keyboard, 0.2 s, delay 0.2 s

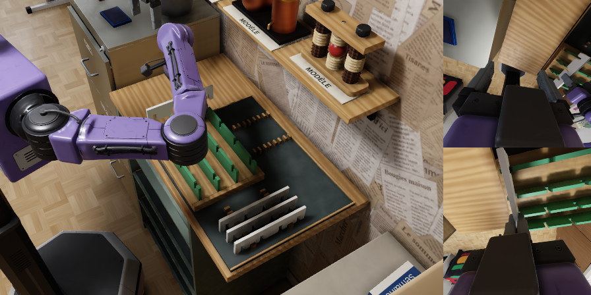R -118 873 986, 0 100 0, 51 0 -86, 7. L -227 735 1206, 0 100 0, 69 0 -72, 94. Base. Camera 1019, 0 74 67, 100 0 0

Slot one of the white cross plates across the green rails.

R> d1 f9 x7
